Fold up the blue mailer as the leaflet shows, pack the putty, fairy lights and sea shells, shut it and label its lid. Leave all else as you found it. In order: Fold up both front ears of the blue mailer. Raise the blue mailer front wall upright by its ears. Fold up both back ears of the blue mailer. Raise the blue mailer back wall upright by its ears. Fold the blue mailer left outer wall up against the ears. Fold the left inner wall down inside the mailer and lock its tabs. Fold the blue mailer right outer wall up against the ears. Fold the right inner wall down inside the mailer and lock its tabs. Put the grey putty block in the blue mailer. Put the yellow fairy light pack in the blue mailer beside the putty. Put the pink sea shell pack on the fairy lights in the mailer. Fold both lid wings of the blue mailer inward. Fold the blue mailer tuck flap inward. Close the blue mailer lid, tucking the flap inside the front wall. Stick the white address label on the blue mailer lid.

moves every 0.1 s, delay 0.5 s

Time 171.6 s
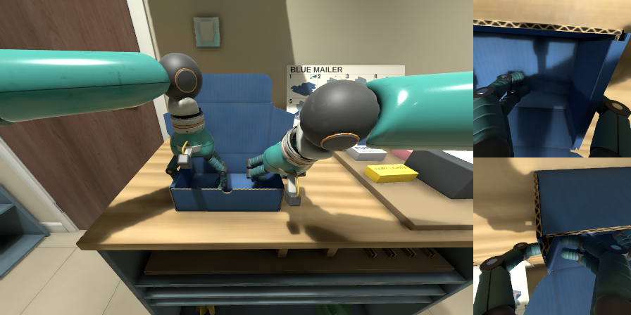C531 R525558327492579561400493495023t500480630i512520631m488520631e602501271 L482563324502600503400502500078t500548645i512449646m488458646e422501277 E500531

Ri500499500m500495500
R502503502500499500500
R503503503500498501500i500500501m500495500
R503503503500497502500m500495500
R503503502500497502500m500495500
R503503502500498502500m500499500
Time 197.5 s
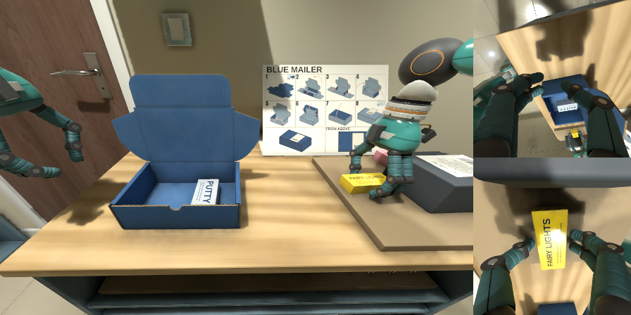C531 R581558320494600492509493401054t500464645i512535647m488535647e621485262 L428535307526597500525493597026t500522645i512479647m488480647e373476244 E500531

Rt500505500i500495500m500495500
Rt500502500i500499500m500499500
Rt500505499i500497499m500497499
Rt500508497i500495498m500494498
R500497500t500510497i500493498m500493498
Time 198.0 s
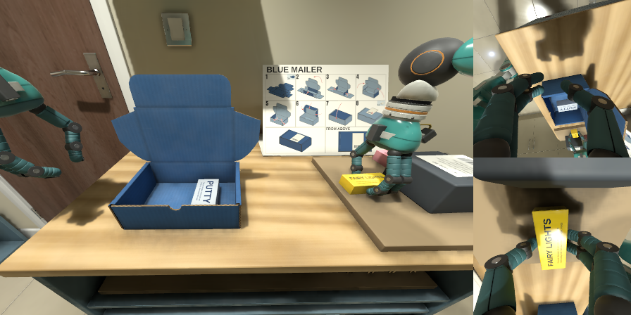C531 R581558320494600492509493401041t500470646i512528647m488528647e621485262 L428536307526597500525493597026t500522645i512479647m488480647e373476244 E500531

R500478500i500493498m500493498
R499457501
R495448500
R491452498500502500500e502476503
R486466497500511500500
R482482497500521499500
R477493496499526499500
R474496496500527499500
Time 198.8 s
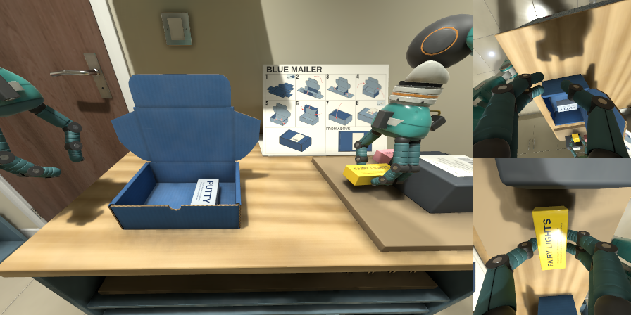C531 R581548321494600493509493401037t500472645i512526646m488526646e622481262 L428535307526597500525493597026t500522645i512479647m488480647e373476244 E500531

R472498495500528499500
R471500495500528499500
R471501495500528499500
R471500495500528499500
R471500495500528499500
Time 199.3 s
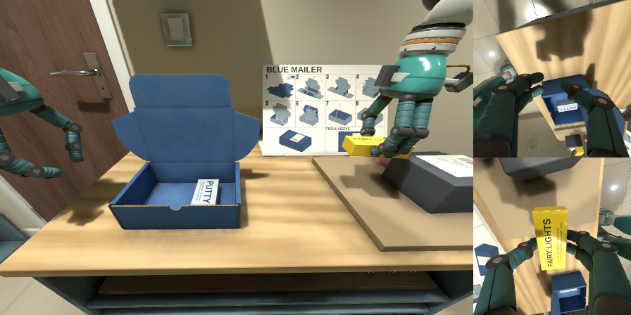C531 R572533319494600495483494402037t500472645i512526646m488526646e622474264 L428536307526597500525493597026t500522645i512479647m488480647e373476244 E500531

R471500495500528498500
R471500495500528498500
R471500495501527499500
R470500495501527499500
R470501496500528499500
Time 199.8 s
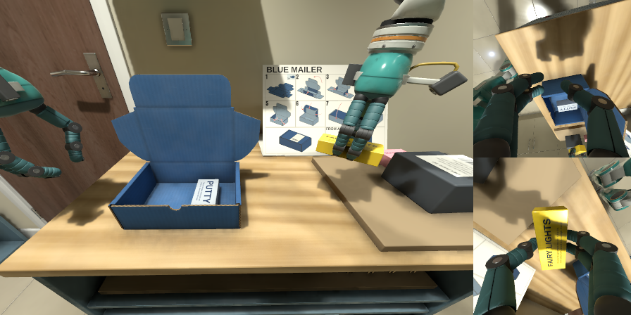C531 R557532317494600499436495424037t500472645i512526646m488526646e616476269 L428536307526597500525493597026t500522645i512479647m488480647e373476244 E500531

R470501497500527499500e475502513
R468501497500524499500
R460501498501515500500
R453503498501505501500
R449502499501501502500
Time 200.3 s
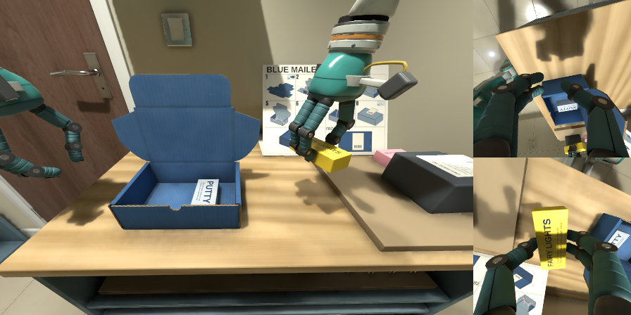C531 R540532314497600503406499466037t500472645i512526646m488526646e606479276 L428535307526597500525493597026t500522645i512479647m488480647e373476244 E500531

R448503501501500502500
R448503501501499502500
R448503501501499502500
R449503501501500502500
R449503501501500502500
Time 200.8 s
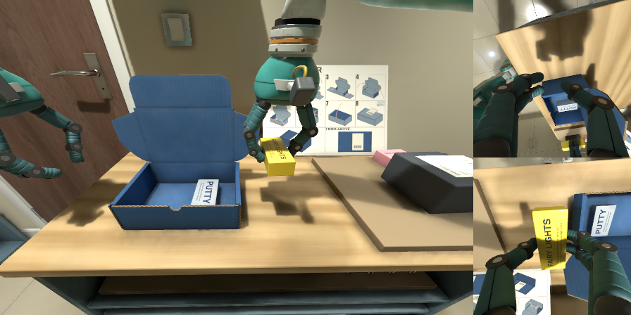C531 R520534313499600504400499499037t500472645i512526646m488526646e589482283 L428536307526597500525493597026t500522645i512479647m488480647e373476244 E500531

R449505501501500502500
R452510501502500502500
R465525500
R481536500501500501500
R494527500
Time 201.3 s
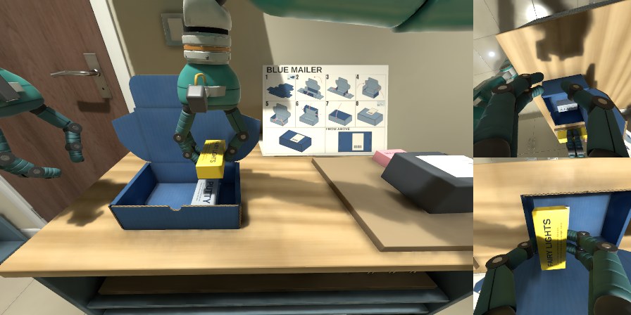C531 R491535314496600505400496498037t500472645i512526646m488526646e564483287 L428536307526597500525493597026t500522645i512479647m488480647e373476244 E500531

R499509501e500502500
hold
hold
hold
hold
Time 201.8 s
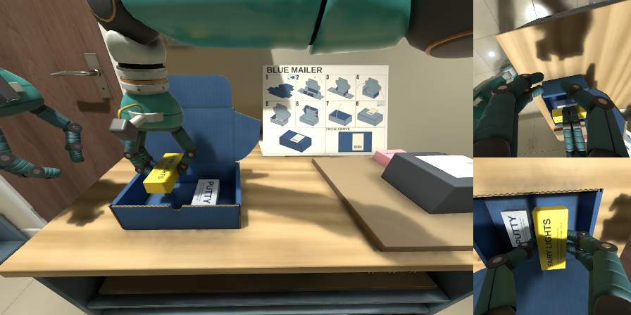C531 R470546314494600507400494498037t500472645i512526646m488526646e543486284 L428536307526597500525493597026t500522645i512479647m488480647e373476244 E500531

R501520500
R501538499
R501535498
R500520500
R500509500
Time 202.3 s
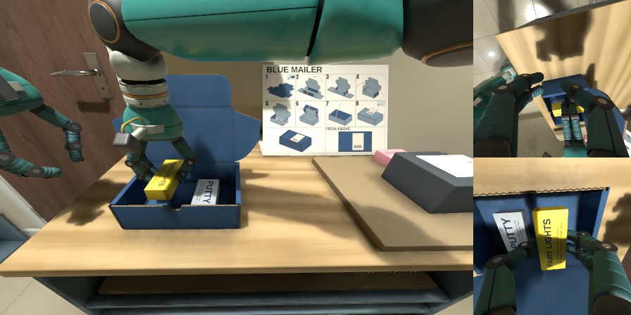C531 R470548314493600507400494498037t500472645i512526646m488526646e543487284 L428535307526597500525493597026t500522645i512479647m488480647e373476244 E500531

hold
hold
hold
Rt500505499i500497499m500496499
Rt500499500i500499500m500499500
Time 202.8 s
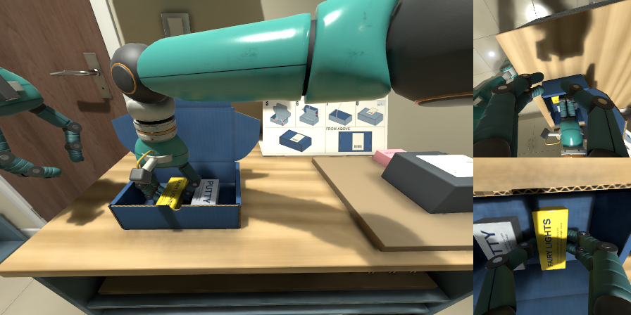C531 R470561314493600507400494498037t500472645i512526646m488526646e542493281 L428535307526597500525493597026t500522645i512479647m488480647e373476244 E500531

Rt500498500i500502500m500502500
Rt500497500i500503500m500503500
Rt500497500i500504500m500504500
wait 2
Rt500498500
R500492500t500498500
R500476500
R500464500m500501500
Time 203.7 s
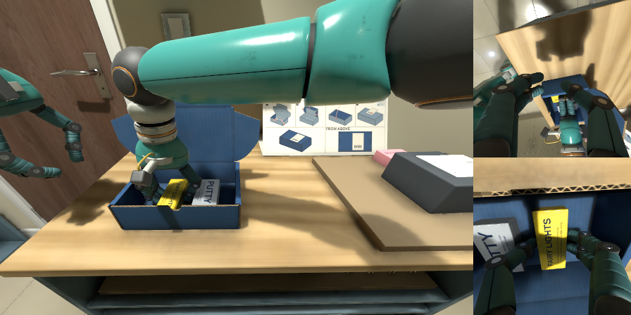C531 R470562314493600507400494498043t500469645i512529646m488529647e542494281 L428536307526597500525493597026t500522645i512479647m488480647e373476244 E500531

R500461500t500501500i500501500
R500462500t500501500e503479507
R500462500e502478507
R500471500
R500487499
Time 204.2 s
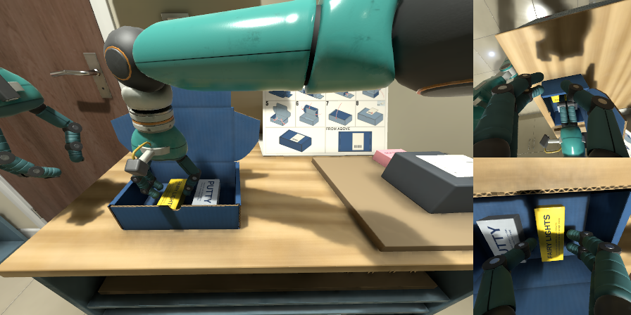C531 R470555314493600507400494498047t500467645i512531646m488531647e542492282 L428536307526597500525493597026t500522645i512479647m488480647e373476244 E500531

hold
hold
R521499500t500496500i500504500m500505500
R543497500499500499500t500487500i500513500m500513500
R553497500499500498500t500479500i500521500m500521500
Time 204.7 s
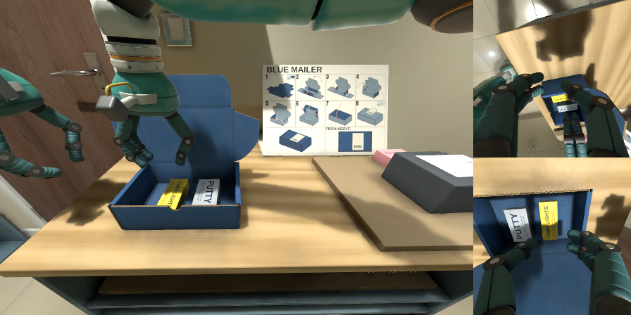C531 R470536314493600507400493498047t500467645i512531646m488531647e544481285 L428536307526597500525493597026t500522645i512479647m488480647e373476244 E500531

R551497499499500498500t500481500i500519500m500519500
R550497498498500498500
R550497499498500498500
R551497499499500498500e544496495
R551497499499500498500e544494492
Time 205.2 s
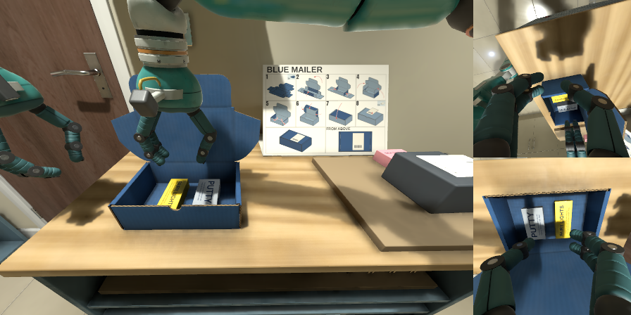C531 R482535314494600507400494498061t500461645i512538647m488538647e553482287 L428535307526597500525493597026t500522645i512479647m488480647e373476244 E500531

R550497501499500498500
R550498503499500498500
R550500505
R550500509500500499500
R549501513501500499500
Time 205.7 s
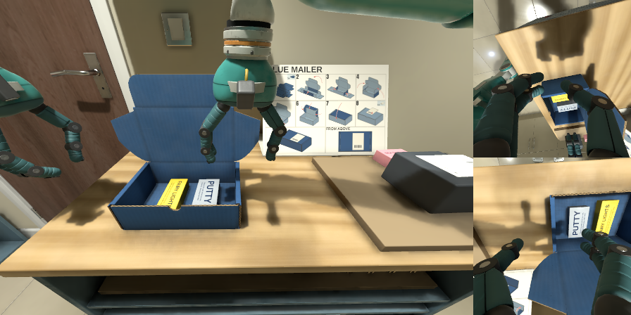C531 R510534313498600505400498498092t500445645i512554647m488554647e579483286 L428535307526597500525493597026t500522645i512479647m488480647e373476244 E500531

R548503515502499500500
R547503518502499500500
R547503519502499500500
R547504519502499500500
R547504519503499500500
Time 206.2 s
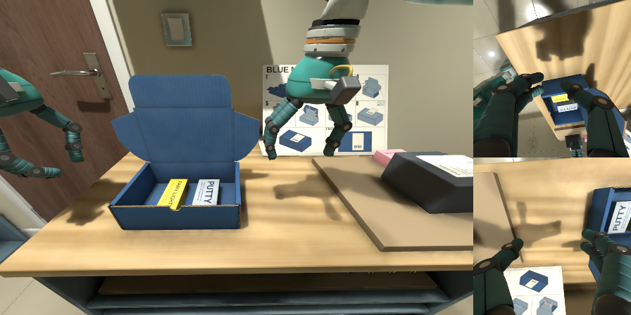C531 R538533316500600505400500498092t500445645i512554647m488554647e601480279 L428536307526597500525493597026t500522645i512479647m488480647e373476244 E500531

R548503518503499500500
R548503518502499500500e515493487
R547504519502499500500e512493489
R546504519503499499500
R547504518503499499500
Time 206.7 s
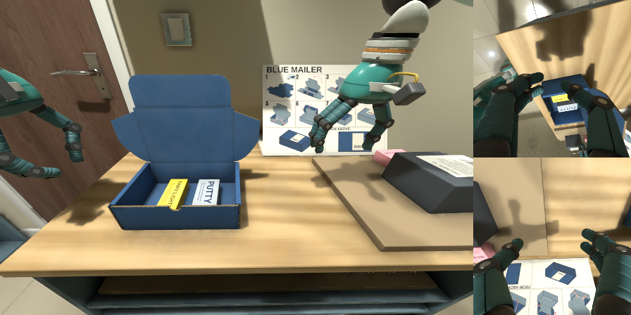C531 R564535325499600508400500496092t500445645i512554647m488554647e616478269 L428536307526597500525493597026t500522645i512479647m488480647e373476244 E500531

R548503518503499500500
R547503519502499500500
R547504519502499500500
R546504519503499500500
R544504516503499499500
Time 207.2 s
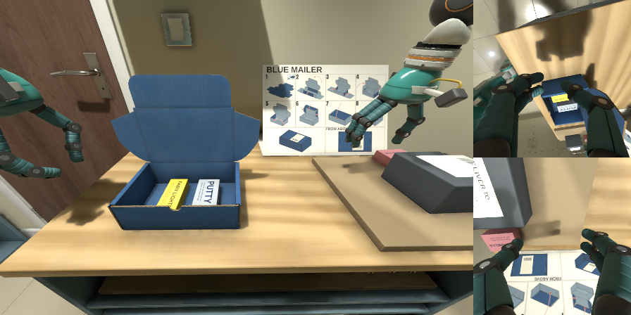C531 R590537335499599512400500494092t500445645i512554647m488554647e623476262 L428536307526597500525493597026t500522645i512479647m488480647e373476244 E500531

R527501510
R509500504
hold
hold
hold
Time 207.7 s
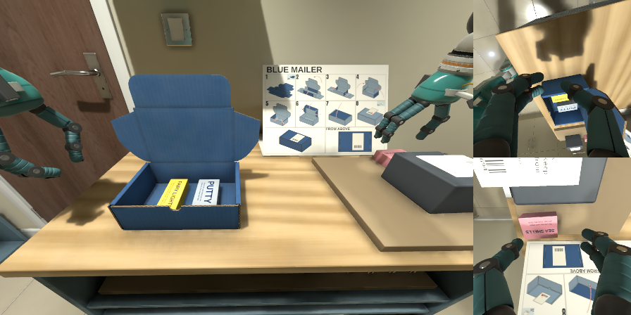C531 R616539345498599516400500492092t500445645i512554647m488554647e624476262 L428536307526597500525493597026t500522645i512479647m488480647e373476244 E500531

hold
R499521499
R499541498
R499542498
R500529500
R500515500
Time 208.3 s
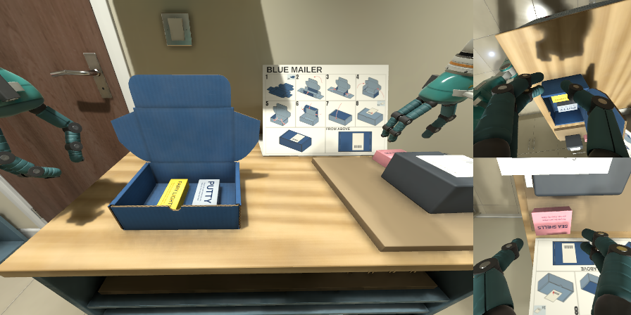C531 R620539347499598517400501492092t500445645i512554647m488554647e623477263 L428536307526597500525493597026t500522645i512479647m488480647e373476244 E500531

R499505500
hold
hold
Rt500508500i500496500m500496500
Rt500509500i500495500m500495500
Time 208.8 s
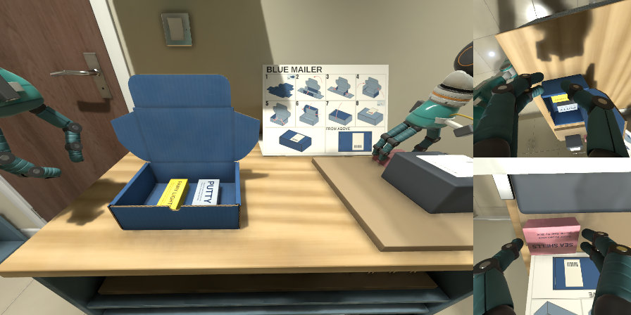C531 R620555346499599517400500492092t500445645i512554647m488554647e620484263 L428536307526597500525493597026t500522645i512479647m488480647e373476244 E500531

Rt500507500i500495500
Rt500501500i500495500m500495500
Ri500495500m500495500
Ri500495500m500495500
Rt500502500i500495500m500495500
Rt500498500i500499500m500495500
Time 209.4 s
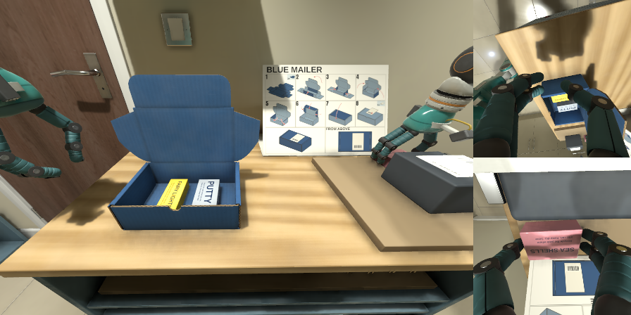C531 R620556347499598517400501492084t500450645i512551647m488552647e620485263 L428536307526597500525493597026t500522645i512479647m488480647e373476244 E500531

Rt500503500i500498500m500498500
Rt500507500i500496500m500497500
R500497500t500511500i500493500m500495500
R500478500e506486499
R499458500t500510500i500491500m500492500e509476497
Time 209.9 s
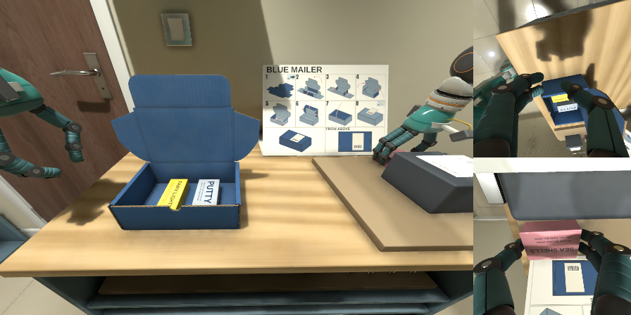C531 R620556347499598517400501492078t500451645i512546646m488546647e620485263 L428536307526597500525493597026t500522645i512479647m488480647e373476244 E500531

R494450497
R486454494
R472470489498500501500
R459485485497501501500
R453495482497501500500
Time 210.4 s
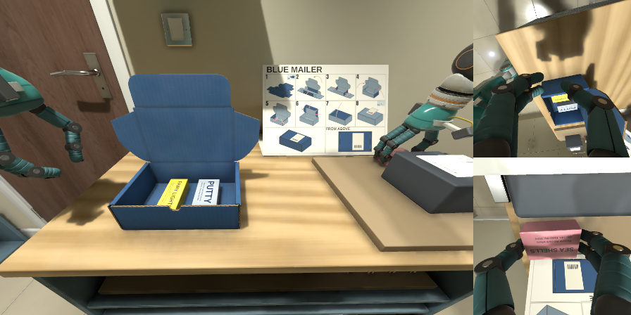C531 R620552347499598517400501492076t500452646i512545647m488545647e621483263 L428536307526597500525493597026t500522645i512479647m488480647e373476244 E500531

R452498481497501500500
R452500481497501500500
R451500481498501500500e494500507
R451500482498501501500e492500509
R452500482497501501500
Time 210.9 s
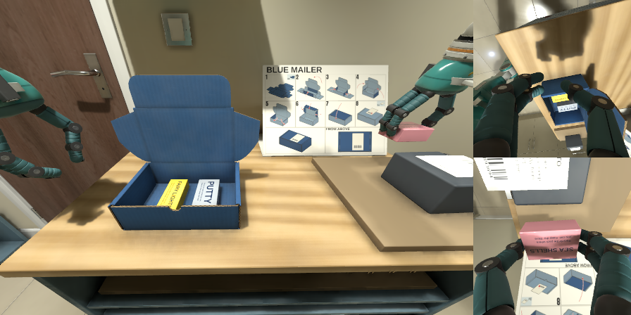C531 R608533342499599516400500492075t500452646i512544647m488544647e625474260 L428536307526597500525493597026t500522645i512479647m488480647e373476244 E500531

R452500481497501500500
R452499481497501500500
R452499481
R452500481498501500500
R452500482497501500500
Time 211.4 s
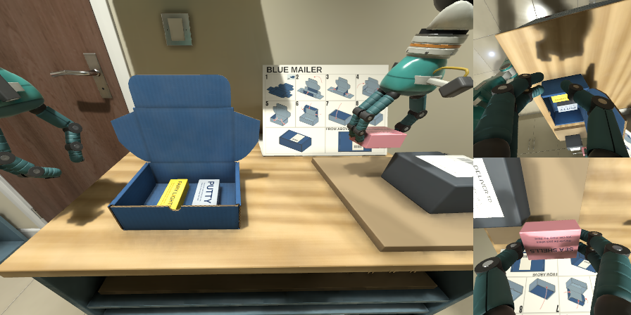C531 R582533332500599512400500495075t500452646i512544647m488544647e623474263 L428536307526597500525493597026t500522645i512479647m488480647e373476244 E500531

R452500482497501501500
R452500484497501501500
R451500486498501500500
R449501489500501500500
R449502492502500500500
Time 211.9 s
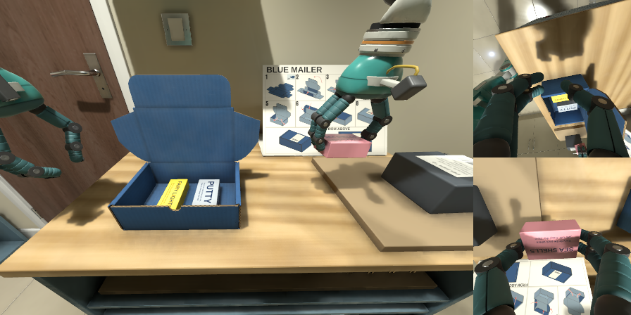C531 R556533321500600508400500497075t500452646i512544647m488544647e614477271 L428536307526597500525493597026t500522645i512479647m488480647e373476244 E500531

R449503496503500500500e459501515
R449502499503500500500
R449502500503500501500
R449503500504500501500
R449503501504500500500
